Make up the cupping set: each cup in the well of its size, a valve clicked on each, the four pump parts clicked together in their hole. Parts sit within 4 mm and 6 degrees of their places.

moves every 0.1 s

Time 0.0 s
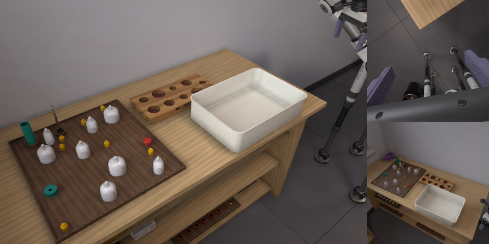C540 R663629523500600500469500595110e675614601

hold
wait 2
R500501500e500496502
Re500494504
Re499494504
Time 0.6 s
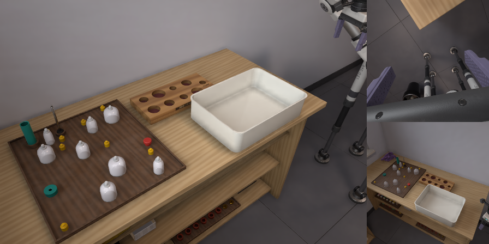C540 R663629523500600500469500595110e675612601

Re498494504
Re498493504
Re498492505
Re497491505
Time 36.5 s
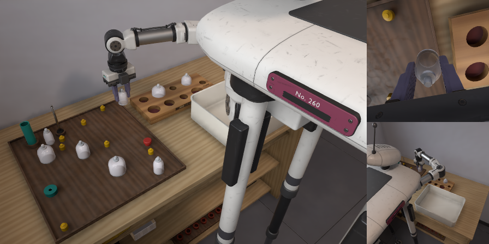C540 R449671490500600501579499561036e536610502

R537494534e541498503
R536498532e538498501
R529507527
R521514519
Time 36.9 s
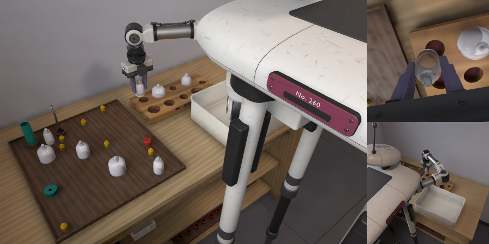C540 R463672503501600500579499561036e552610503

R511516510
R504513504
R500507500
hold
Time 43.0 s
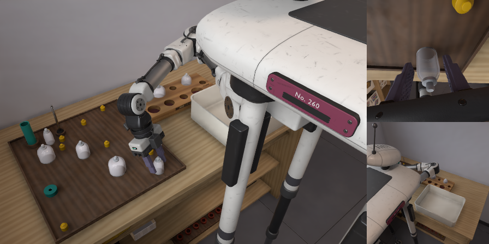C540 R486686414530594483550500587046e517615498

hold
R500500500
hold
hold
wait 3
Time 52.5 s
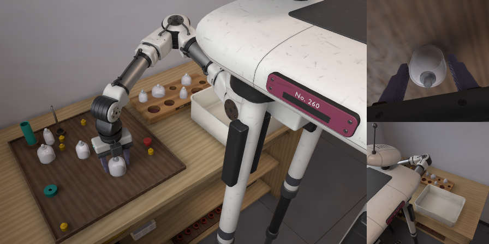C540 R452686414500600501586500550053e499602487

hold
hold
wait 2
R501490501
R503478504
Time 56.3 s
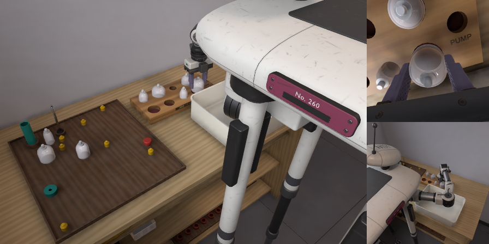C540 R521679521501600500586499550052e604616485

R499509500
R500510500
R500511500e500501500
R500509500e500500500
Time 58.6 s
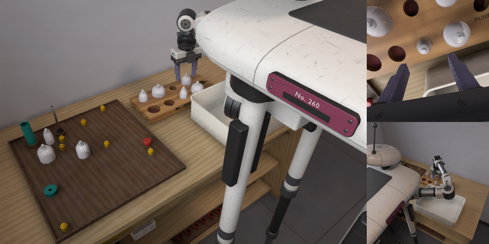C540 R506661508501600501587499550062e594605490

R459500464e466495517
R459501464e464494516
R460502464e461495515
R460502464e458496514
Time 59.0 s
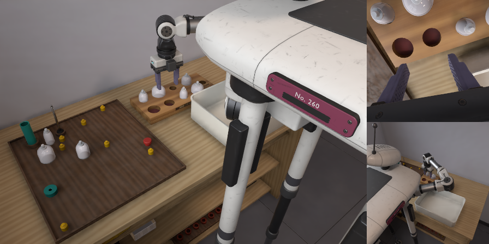C540 R489661492501600501587499550062e578603497

R459502464e453495512
R459502464e452496510
R459502465e451497507
R460502465e450497504
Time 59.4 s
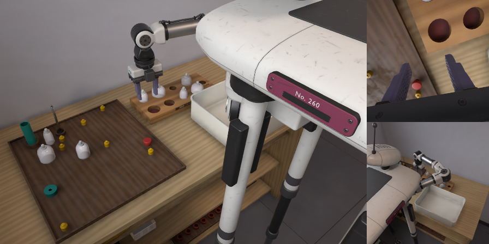C540 R471662476501600501587499550054e557601501

R460502464e449498501
R460501464e447498497
R459501464e448498494
R459502464e448500491
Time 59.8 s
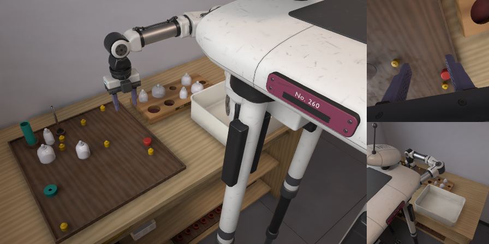C540 R453663461501600501587499550054e533599500

R460502464e448500487
R460502464e450501484
R459502464e451502481
R460504465e452504478
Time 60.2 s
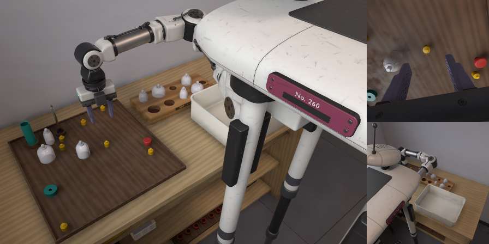C540 R435664445501600501587499550054e511600493

R462507466e456506477
R468513472e465508480
R476517479e474509484
R486517489
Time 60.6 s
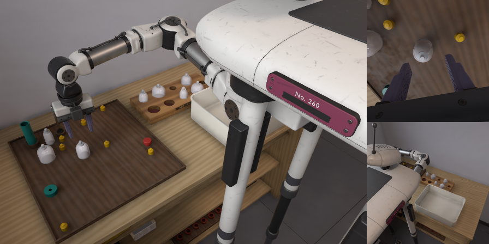C540 R421669433501600501587498550054e494603484

R495514496
R499508499
R500503500
hold
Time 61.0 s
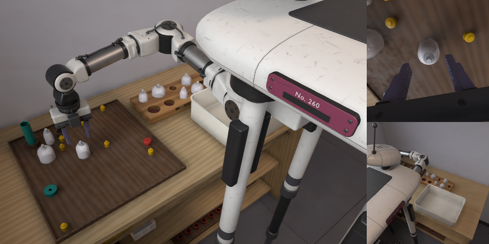C540 R420673431500600501587499550054e493605483

hold
R501508501
R501517502
R501524501
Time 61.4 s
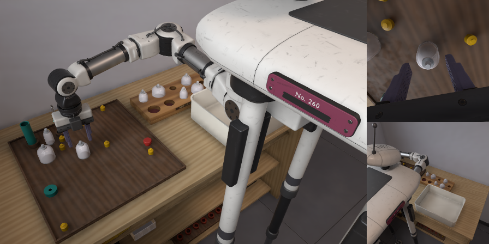C540 R420678432500600501586499550054e493607483

R500525500e499510501
R500521500
R500514500
R500509500
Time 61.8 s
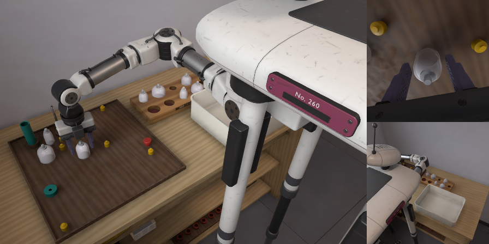C540 R420686432500600501586499550054e492611483

R500505500
hold
hold
R500500500500500500476
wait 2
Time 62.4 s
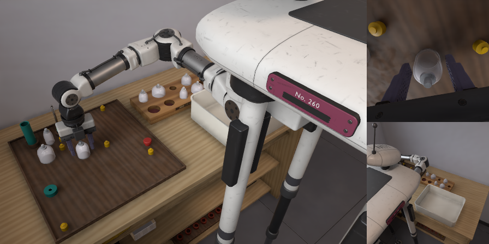C540 R420687432500600501586499550054e492612483

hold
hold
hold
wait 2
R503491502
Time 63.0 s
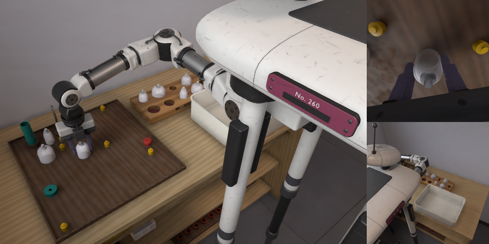C540 R420687432500600501586499550041e492612483

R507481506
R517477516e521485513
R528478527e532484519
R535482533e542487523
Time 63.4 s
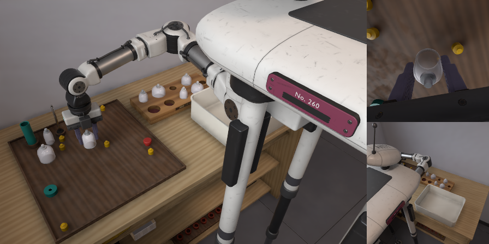C540 R427678439500600501586499550041e501607489

R538487536e546489522
R539491537e548492520
R539491537e549494517
R539491537e551495514
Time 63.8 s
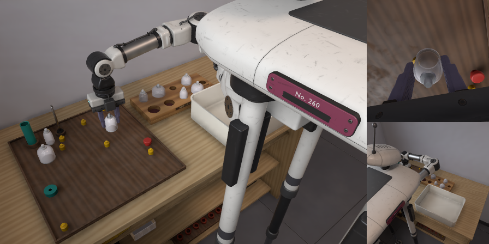C540 R444673454500600501586500550041e522603498

R539491537e553495511
R539492537e551496507
R539492537e552496504
R539491537e552498501
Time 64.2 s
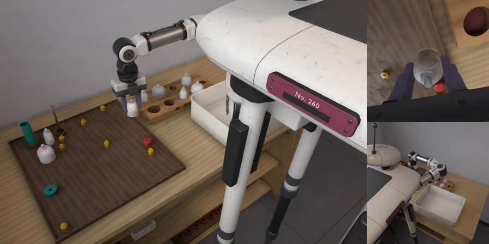C540 R461669471500600501586500550041e546601501

R538491537e550499498
R538493537e548500495
R539496537e547500492
R539501537e544501490
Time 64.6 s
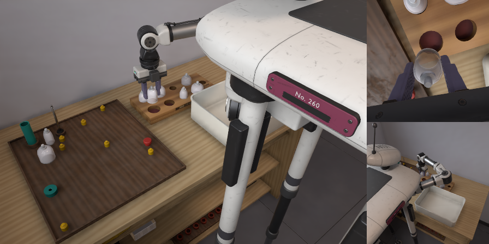C540 R478666487500600501586500550041e567601499

R537506535
R528516528
R519523519
R509522509
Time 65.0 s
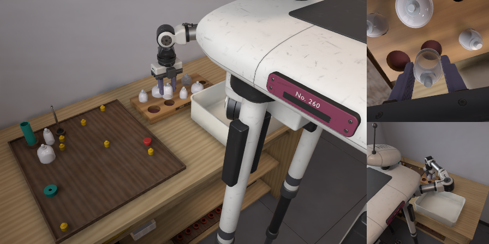C540 R491672499501600500586499550041e581606496

R503516503
R500508500
hold
R500500500
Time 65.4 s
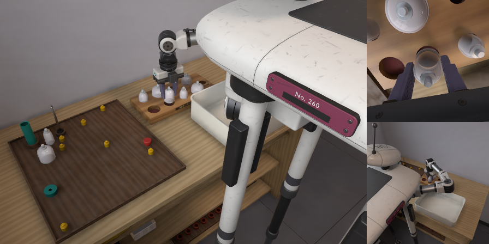C540 R492677499501600501586499550041e581608497

hold
R500501500
R500504500
R500507499
R500508499e498502501
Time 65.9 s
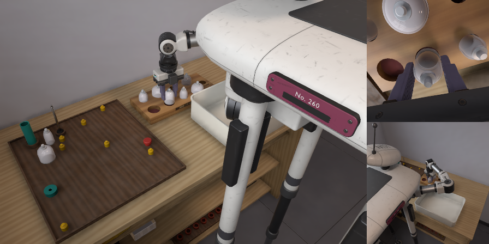C540 R492679499501600501586499550041e581609497

R500508500e499499500
R500509500e499501500
R500511500e499506501
R499509500
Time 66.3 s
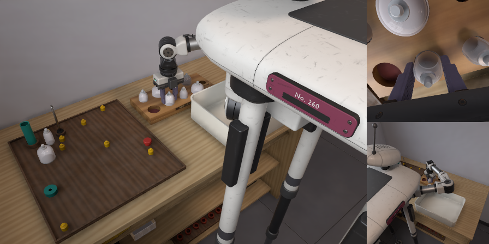C540 R492683499501600501586499550041e581610497

R500506500
R500503500
hold
hold
R500501500500500500510
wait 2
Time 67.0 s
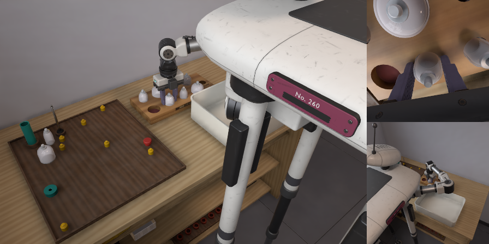C540 R492684499501600501586499550041e580611497

hold
hold
hold
R500495500
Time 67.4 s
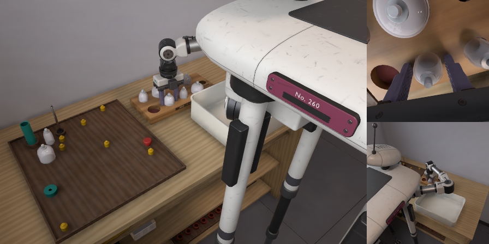C540 R492684499501600501586499550051e580611497

R500485500
R500472500500499500500
R498460499500498500500e500481497
R490459492500496500500e492478499
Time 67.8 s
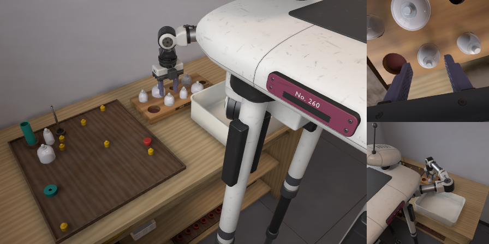C540 R491670499500600501585499552051e581606496

R477466483500493500500e478481504
R466477475500491500500e465487508
R459487471500491500500e456493510
R457495469499491500511e452497509
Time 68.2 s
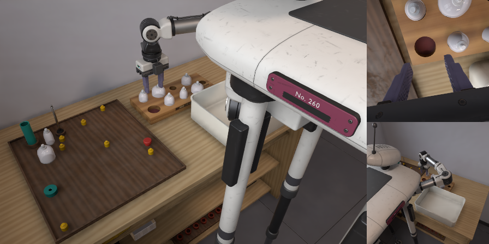C540 R476662488500600501578499563051e567600499

R456500469500491500500e450498507
R456503469500491500500e448499504
R456504468500491500500
R457504468500490500500
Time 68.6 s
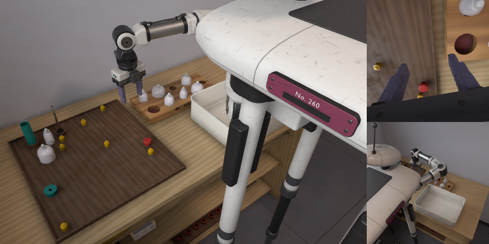C540 R456663474501600501569498573062e545600501

R457504469500490501500e450503495
R457504469500491501500e450501491
R457504469500491500500e451504489
R457504469500491500500e449506485
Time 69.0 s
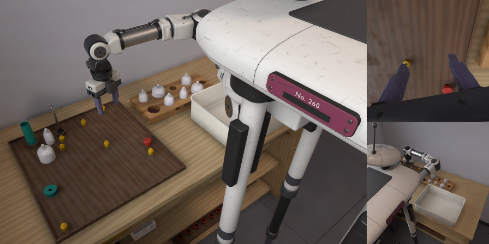C540 R438665461501600501557498582062e522601497

R456504469500491501500e451506482
R456504469500491501500e453505479
R457504469500491501500e454506476
R457503469500491501500e457507474
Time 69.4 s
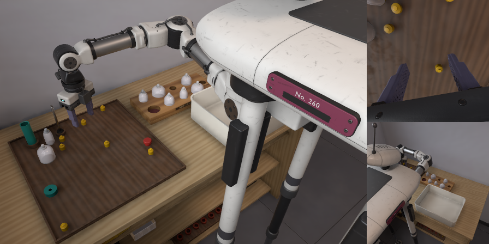C540 R418666447501600501546498589062e501604488

R457504469500491500500e458506470
R457504469500491500500e459508467
R457504469500491501500e460509464
R460505472500491501500e467508465
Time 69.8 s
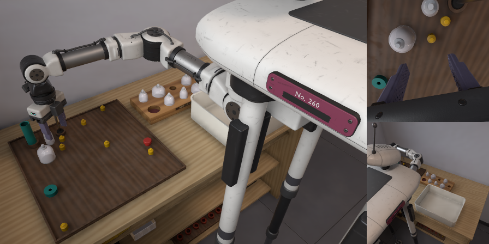C540 R400668433501600501533498594062e482607474

R466507476500492501500e472507467
R476510484500495501500
R487511492500497501500
R495509498500498501500
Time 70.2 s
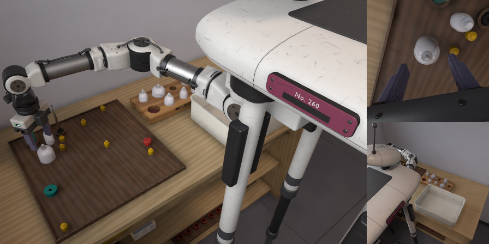C540 R391672427501600501526498597062e473610463

R498504500
hold
hold
hold
R500508500
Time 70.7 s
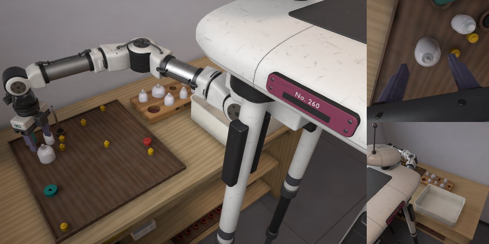C540 R391673427500600501526499597062e473611463

R499517500
R499524500
R500526500
R500522500
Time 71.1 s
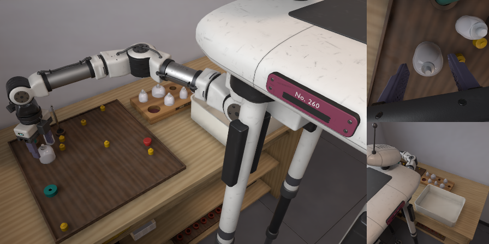C540 R391682427500600501525499597062e473616463

R500514500e500504500
R500508500
R500505500
hold
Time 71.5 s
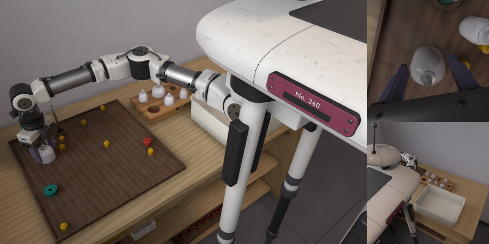C540 R391687427500600501525499597062e473618462

hold
R500499500500500500476
hold
R500500500
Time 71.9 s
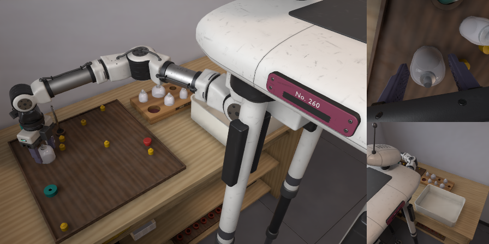C540 R391687427500600501525499597062e473618462

hold
hold
hold
hold
hold
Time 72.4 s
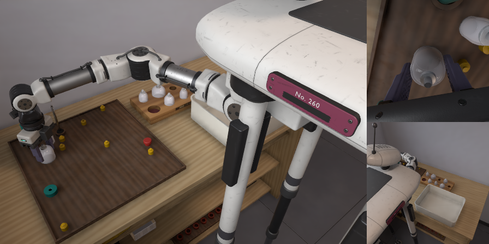C540 R391687427500600501525499597049e473618462

R501490501500497500500
R504479503500494500500
R514470509500491500500
R524466516500488500500e521479525
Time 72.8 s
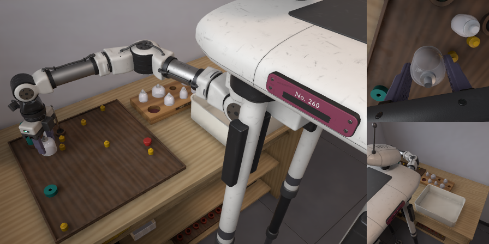C540 R395677430500600502515499599049e475615466

R533469524500485500500e529478532
R539476528500485499500e535484535
R542484530500485499500e538490535
R543488531500485499500e541491533
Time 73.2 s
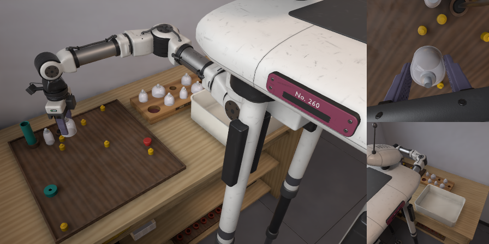C540 R411668442499600502492498600049e490607481

R544491532500484499500e543494531
R545494532500484499500e546496529
R545496532500485499500e547498526
R545497532500485499500e548500523
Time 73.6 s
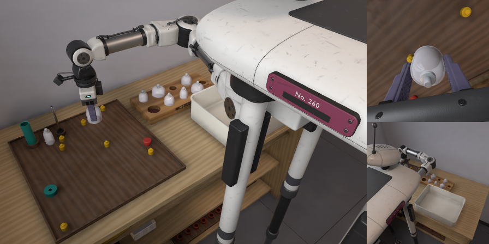C540 R431665456500600501470499595048e509605493

R545498532500485499500e549502520
R545498532500485499500e551502517
R544498532500485500500e552501513
R544498532500485500500e553502510
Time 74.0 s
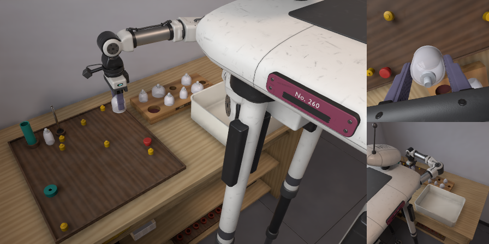C540 R450664469499600501449499586048e532606501

R544500531500485499500e552504507
R544502531500484499500e552507504
R543508531500485499500e551509501
R541513529500486499500e547510498
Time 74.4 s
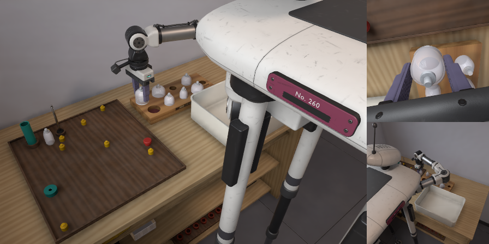C540 R469666483500600501430499572048e554609503

R531520522500487499500e536514498
R520526515500489500500e523516498
R510523507500493500500e512513499
R504516502500496500500e505509500
